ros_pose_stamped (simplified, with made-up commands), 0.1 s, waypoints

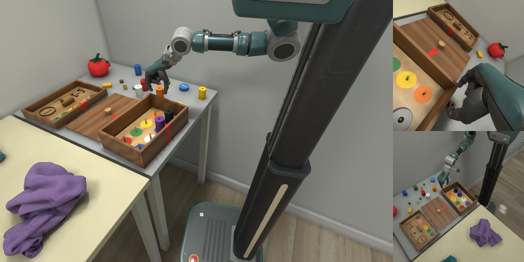R 359 -271 111, -1 1 -100, 99 -12 -1, 29, tips 15 16 125, 14 77 126, 6 44 74, -10 40 66, -22 39 59. Base. Camera 86 416 550, 12 -73 -67, -98 -18 3
pose: {position: {x: 0.3591, y: -0.2705, z: 0.1107}, orientation: {x: -0.749, y: -0.662, z: 0.000, w: 0.009}}
gripper: {position: 0.0292}
thumb: {thumb_x: 0.0147, thumb_y: 0.0165, thumb_z: 0.1246}
index: {index_x: 0.0145, index_y: 0.0773, index_z: 0.1257}
middle: {middle_x: 0.0064, middle_y: 0.0440, middle_z: 0.0736}
ring: {ring_x: -0.0099, ring_y: 0.0402, ring_z: 0.0656}
little: {little_x: -0.0216, little_y: 0.0391, little_z: 0.0591}
base: {forward: 0.0000, left: 0.0000, turn_left: 0.000}

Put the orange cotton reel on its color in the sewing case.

pose: {position: {x: 0.3708, y: -0.2977, z: 0.1113}, orientation: {x: -0.766, y: -0.643, z: 0.002, w: 0.005}}
gripper: {position: 0.0293}
thumb: {thumb_x: 0.0148, thumb_y: 0.0163, thumb_z: 0.1246}
middle: {middle_x: 0.0064, middle_y: 0.0441, middle_z: 0.0733}
ring: {ring_x: -0.0099, ring_y: 0.0402, ring_z: 0.0658}
little: {little_x: -0.0214, little_y: 0.0391, little_z: 0.0592}
base: {forward: 0.0002, left: -0.0001, turn_left: 0.000}
